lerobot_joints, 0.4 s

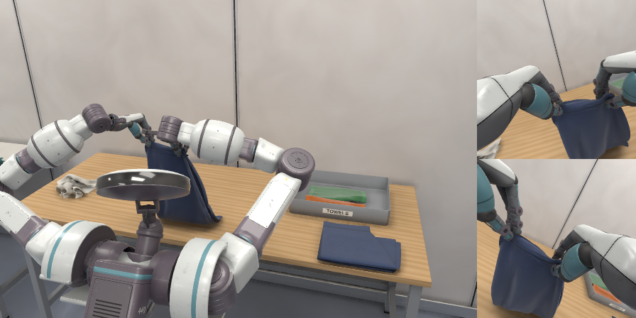R joints 147 22 -74 113 56 -95 89, 701 128 1175, 36 17 -92, 93 -1 37, 4, tips 22 47 152, 30 72 154, 5 71 154. L joints -30 108 104 118 81 -64 55, 707 267 1207, 35 -35 -87, -93 1 -37, 0, tips 21 -47 155, 30 -67 156, 6 -67 155. Torso joints 253. Base. Camera -714 -531 1799, 88 26 -40, 27 -96 -2
{"right_j1.pos": 146.5, "right_j2.pos": 21.7, "right_j3.pos": -74.1, "right_j4.pos": 113.2, "right_j5.pos": 56.3, "right_j6.pos": -95.2, "right_j7.pos": 88.7, "right_grip.pos": 3, "right_thumb_x.pos": 21.7, "right_thumb_y.pos": 47.5, "right_thumb_z.pos": 151.9, "right_index_x.pos": 29.9, "right_index_y.pos": 72.3, "right_index_z.pos": 154.2, "right_middle_x.pos": 5.5, "right_middle_y.pos": 71.3, "right_middle_z.pos": 153.5, "left_j1.pos": -30.0, "left_j2.pos": 107.9, "left_j3.pos": 104.0, "left_j4.pos": 118.3, "left_j5.pos": 81.4, "left_j6.pos": -64.0, "left_j7.pos": 55.5, "left_grip.pos": 0, "left_thumb_x.pos": 20.6, "left_thumb_y.pos": -46.6, "left_thumb_z.pos": 154.6, "left_index_x.pos": 30.0, "left_index_y.pos": -66.9, "left_index_z.pos": 156.0, "left_middle_x.pos": 6.0, "left_middle_y.pos": -67.5, "left_middle_z.pos": 154.7, "t1.pos": 252.5, "forward.pos": 0.0, "left.pos": 0.0, "turn_left.pos": 0.0}

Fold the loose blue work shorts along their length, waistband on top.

{"right_j1.pos": 146.5, "right_j2.pos": 21.6, "right_j3.pos": -73.6, "right_j4.pos": 113.8, "right_j5.pos": 57.5, "right_j6.pos": -96.2, "right_j7.pos": 89.1, "right_grip.pos": 0, "right_thumb_x.pos": 22.9, "right_thumb_y.pos": 59.9, "right_thumb_z.pos": 147.7, "right_index_x.pos": 29.7, "right_index_y.pos": 63.5, "right_index_z.pos": 151.0, "right_middle_x.pos": 5.8, "right_middle_y.pos": 68.0, "right_middle_z.pos": 152.2, "left_j1.pos": -29.5, "left_j2.pos": 107.3, "left_j3.pos": 103.9, "left_j4.pos": 119.4, "left_j5.pos": 82.0, "left_j6.pos": -64.5, "left_j7.pos": 55.8, "left_grip.pos": 0, "left_thumb_x.pos": 21.7, "left_thumb_y.pos": -61.0, "left_thumb_z.pos": 150.5, "left_index_x.pos": 29.5, "left_index_y.pos": -57.2, "left_index_z.pos": 152.4, "left_middle_x.pos": 6.2, "left_middle_y.pos": -63.5, "left_middle_z.pos": 152.9, "t1.pos": 252.6, "forward.pos": 0.1, "left.pos": 0.0, "turn_left.pos": 0.0}
